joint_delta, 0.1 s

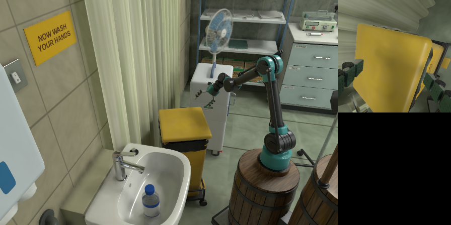R joints 12 27 132 39 79 14, 876 -17 877, 32 56 -76, -37 -67 -64, 116. Camera -337 1123 1937, 67 -47 -57, -58 -81 -2

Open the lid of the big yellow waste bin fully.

R500508515500500500500
